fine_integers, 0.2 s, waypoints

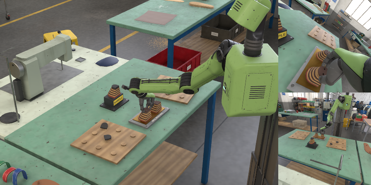R 389 -581 82, 0 0 -100, -66 -75 0, 31, tips 15 22 124, 23 67 125, 6 69 125, -10 43 56. Base. Camera 537 1344 1283, -5 -87 -49, -100 6 -1
38930,-58101,8168,29358,-11118,63,3091,1503,2241,12439,2336,6720,12507,618,6944,12500,-984,4267,5571,0,0,0

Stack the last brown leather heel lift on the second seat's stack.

39014,-58105,7961,29361,-11113,61,1634,1678,5347,11436,2170,5083,12030,582,5410,11993,-983,4270,5564,0,0,-3
